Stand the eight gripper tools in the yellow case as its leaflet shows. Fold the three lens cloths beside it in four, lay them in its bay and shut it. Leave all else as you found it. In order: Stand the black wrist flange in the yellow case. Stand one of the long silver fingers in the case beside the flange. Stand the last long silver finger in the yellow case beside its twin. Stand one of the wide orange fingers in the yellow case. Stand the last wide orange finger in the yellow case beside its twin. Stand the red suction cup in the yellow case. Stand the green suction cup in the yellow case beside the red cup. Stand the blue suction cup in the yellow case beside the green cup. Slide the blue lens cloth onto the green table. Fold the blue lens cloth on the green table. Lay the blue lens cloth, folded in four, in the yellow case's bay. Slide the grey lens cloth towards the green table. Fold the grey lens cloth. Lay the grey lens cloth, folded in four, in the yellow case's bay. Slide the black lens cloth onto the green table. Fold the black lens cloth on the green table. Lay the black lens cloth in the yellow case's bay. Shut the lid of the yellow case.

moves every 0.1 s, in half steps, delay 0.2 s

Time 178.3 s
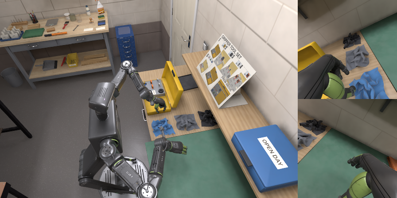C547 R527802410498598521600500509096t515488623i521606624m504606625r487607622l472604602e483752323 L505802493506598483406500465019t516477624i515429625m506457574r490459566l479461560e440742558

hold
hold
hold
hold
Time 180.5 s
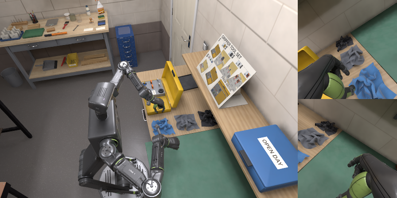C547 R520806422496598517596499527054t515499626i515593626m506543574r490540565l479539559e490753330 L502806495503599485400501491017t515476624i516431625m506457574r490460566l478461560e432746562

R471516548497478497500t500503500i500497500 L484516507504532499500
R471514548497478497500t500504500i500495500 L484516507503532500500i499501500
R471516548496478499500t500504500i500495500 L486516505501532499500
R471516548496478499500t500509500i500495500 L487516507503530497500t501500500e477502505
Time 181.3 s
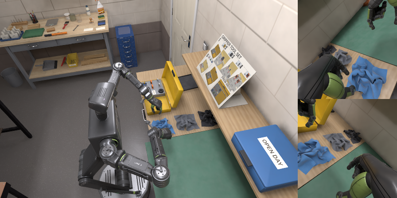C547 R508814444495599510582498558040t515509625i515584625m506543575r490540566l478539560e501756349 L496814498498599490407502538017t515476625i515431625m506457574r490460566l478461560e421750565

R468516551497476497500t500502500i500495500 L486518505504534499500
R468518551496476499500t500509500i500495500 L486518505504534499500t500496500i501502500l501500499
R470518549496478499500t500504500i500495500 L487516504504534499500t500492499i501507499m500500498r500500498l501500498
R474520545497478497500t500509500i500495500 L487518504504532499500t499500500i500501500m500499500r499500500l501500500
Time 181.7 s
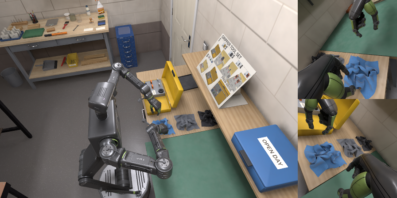C547 R502819455495600506570499571030t515516625i515577625m506543575r490540566l478539560e505757360 L493819500496600493420501560016t515475625i515431625m506457574r490460566l479461560e419751566

R477524539499478496500t500504500i500495500 L489520503504532499500t500503500r500500501l500500501
R480534537499480496500t500505500i500495500e507512541 L490532501504532499500m500500501r500500501l500500501
R484548535497480497500t500503499e504522544 L490550501504532496500
R488552531499480496500t501513497i501488497m500500498r500500498l500500498e501530538 L493556501503528494500e520522497
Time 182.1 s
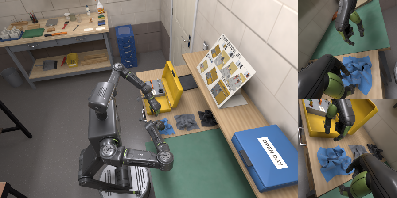C547 R497825464497600503558500582019t515523625i515571626m506543574r490540566l478539560e507760371 L491824501496600497437500578015t515474624i515432625m506456574r490460566l479461560e421753565

R491550525499482496500t500506499i500494499m500500499r500500499l500500499 L497552500503524494500
R494540517499486496500t500511497i501489497m500500497r500500498l501500498 L497542497504520496500
R496526513500492497500t499494501i499505501m500500501r500500501l501500501 L497526497503516497500
R497516506500496497500 L497514497501510499500
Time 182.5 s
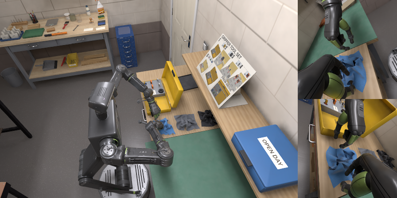C547 R495836470499600500546500589005t516533623i516562624m506543573r490540565l479539558e507766378 L490836502499600499453500588015t515475624i515432625m506457574r490460566l479461560e426757565

R497506500i499507502 L497506497
hold
R499498499
R499498499
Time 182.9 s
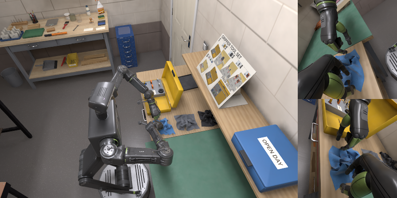C547 R495838472500600500545500590015t515526624i515568625m506543574r490540566l479539559e507767379 L490838502500600500457500590015t515475624i515432625m506457574r490460566l479461560e427758564

hold
hold
R499496496 L499496496
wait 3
R500502497500498500500 L499502499500502500500
R500506497 L499506499500504500500
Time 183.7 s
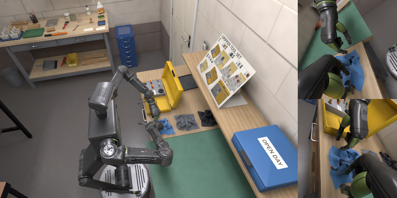C547 R495838471500600500545500589015t515526624i515568625m506543574r490540566l479539559e507767379 L490838501500600500456500590015t515475624i515432625m506457574r490460566l479461560e427758564

R500512497500498500500 L497510497500508500500
R501516499 L496514496500510500500
R501518499500498500500 L496518496501512499500
R501522496501496501500 L496522496500514500500
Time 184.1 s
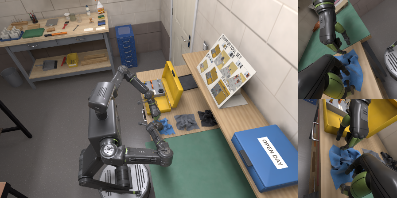C547 R495841471500600500543500590015t515526624i515568625m506543574r490540566l479539559e507769379 L490841501499600500461500592015t515475624i515432625m506457574r490460566l479461560e429759564

R501524496 L496522496500514500500
R501522496500498500500 L497522497500510500500
R499520499 L497520497500506500500
R499516499 L499516499
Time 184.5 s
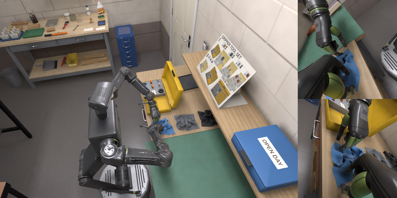C547 R496846471500600500541500591015t515526624i515568625m506543574r490540566l479539559e506772378 L489846501499600500470500595015t515475624i515432625m506457574r490460566l479461560e431761563

R499512499 L499512499
R499506499 L499506499
R499502499
hold
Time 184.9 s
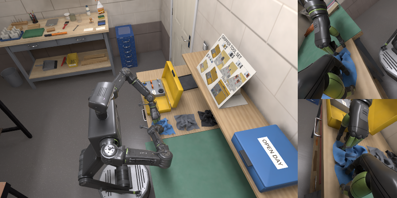C547 R496849471500600500541500591015t515526624i515568625m506543574r490540566l479539559e506775379 L489849501499600500471500596016t515475624i515432625m506457574r490460566l479461560e433763563

Ri500501500 L499500499
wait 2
Rt501510498i501491498m500500499r500500499l500500499 Lt500489498i501509498m500500499r500500499l500500499
Rt502520494i503481494m500500497r500500497l500500497 Lt502479494i503519494m500500497r500500497l500500497
Rt503526491i504474491 Lt503473490i504525490m500500497l501500497
Rt502517494i503484494m500500497r500500497l501500497 L499498496t502484494i502515494m500500497r500500497
